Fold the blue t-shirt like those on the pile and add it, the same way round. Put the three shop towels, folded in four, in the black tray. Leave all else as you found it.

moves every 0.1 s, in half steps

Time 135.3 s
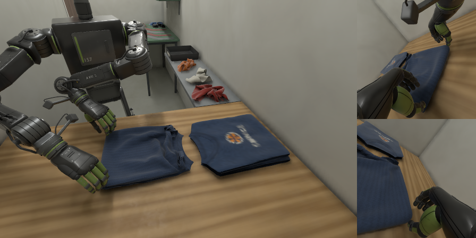C538 R438622325520598494593479470036t515521624i521572625m504572625r488573622l472575609e337574365 L421622379519598491411521540036t515479625i521428626m504428625r487428621l472425609e458562421

R502530508 L500532508e500534506
R500528508498502500500 L500530508500502500500e500532506
R500522508 L500522506e502526506
R500514506 L500516506
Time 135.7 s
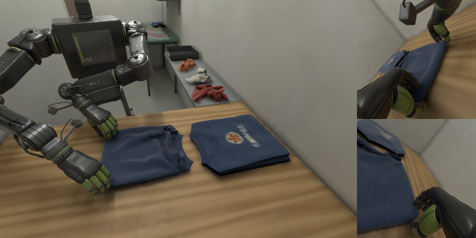C538 R438629327520598493593479469036t515521624i521572625m504572625r488573622l472575609e337576366 L421629380519598492411521541036t515479625i521428626m504428625r487428621l472425609e458569422

R500506504
hold
hold
R500496502
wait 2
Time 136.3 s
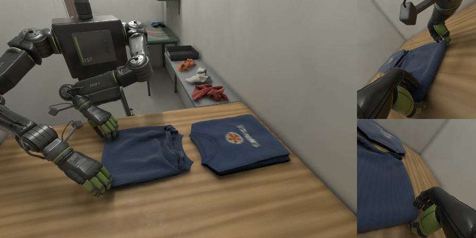C538 R438630327520598493593479469036t515521624i521572625m504572625r488573622l472575609e337577366 L421630381519598491411521541036t515479625i521428626m504428625r487428621l472425609e458570422

R502500502 L502502502
R502504502 L502504502
R502506504 L502506502
R502506504 L502504502
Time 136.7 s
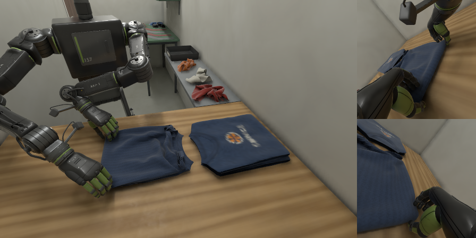C538 R438631327520598493593479469036t515521624i521572625m504572625r488573622l472575609e338577366 L421631381519598491411521541036t515479625i521428626m504428625r487428621l472425609e458571423

R502506502 L502504502
R502504502 L502504502
R502504502 L502504502
R502504502 L502504502
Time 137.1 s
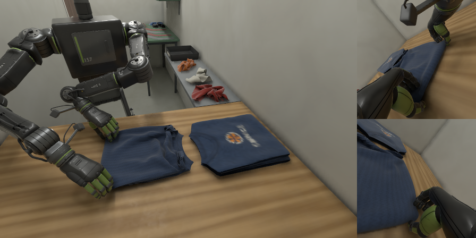C538 R439632326520598493593479469036t515521624i521572625m504572625r488573622l472575609e338578367 L421632380519598491411521541036t515479625i521428626m504428625r487428621l472425609e458571423

Rt500500501i500500501
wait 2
R500504502i500499500
Rt501501500
Rt501507499i500492499m500495500r500495500l500495500 Lt500495500i500506500m500505500r500504500l500506500
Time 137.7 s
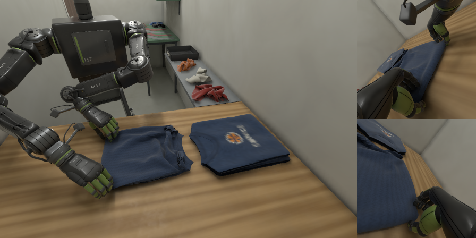C538 R439632326520598493593479469036t515521625i521572626m504572625r488573622l472575609e339578367 L421632381518598491411520541036t515478625i521428626m504428625r487428621l472425609e458571423

Lt500494500
Rt500506500i500493500m500495500r500495500l500495500 Li500506500m500505500r500504500l500505500
R502504504i500494500m500495500r500495500l500495500 Lt500495500i500506500m500505500r500504500l500505500
Rt500504500i500494500m500495500r500495500l500495500 Lt500495500i500507500m500505500r500504500l500505500
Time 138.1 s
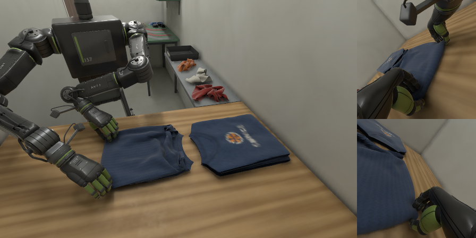C538 R439632326520598493593479469025t515526625i521566626m504566625r488567622l472569609e339578367 L421632380519598491411521541026t515473625i521433626m504433625r487432621l472431609e458571423

R500506502t500506500i500492499m500495500r500495500l500495500 L502504502t500495500i500508499m500505500r500504500l500505500
Ri500492499m500495500r500495500l500495500 Lt500495500i500508499m500505500r500504500l500504500
R500506502t500506500i500492499m500495500r500495500l500495500 L500504504t500494500i500508499m500506500r500504500l500504500
Rt500507499i500492499m500495500r500494500l500495500 Lt500494499i500508499m500506499r500504500l500504500
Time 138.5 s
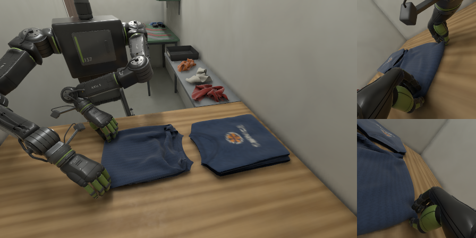C538 R439632326520598493593479469017t515528625i521561626m504560625r488560622l472562609e339578367 L422632380519598491411521540016t515469625i522438626m503437626r487437621l472438609e458571423

Rt500508499i500497499m500495500r500494500l501495500 Lt499493499i499503499m501507499r500505500l500504500
Rt500508499m500495500r500494500l501495500 L498506504t499493499m501507499r500505500l500504500
Rt500503499m500495500r500494500l500495500 Lm500501500r500505500l500504500
R498508502m500494500r500494500l500495500 Lt500494500m500501499r500505500l500504500
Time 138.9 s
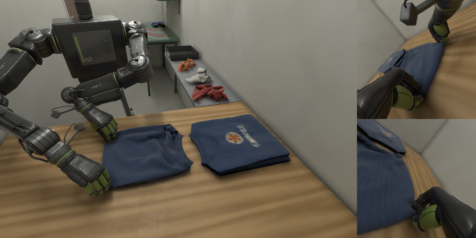C538 R439633326520598493593479469010t515532625i522560626m504554626r488553622l473556609e339578367 L422632380520598491411522540009t515463625i521440626m504441626r487443622l472443609e458571423

Rm500494499r500495499l500495500 Lt500494500r500505500l501505500
Rt501509498i499494498m500498498r500499499l500497500 Lt500493499r500506500l501505500
Rt502522493i499488496m500496497 Lt499492499r500506500l500505500
Rt504534486i498482493m501492495 Ll500502500
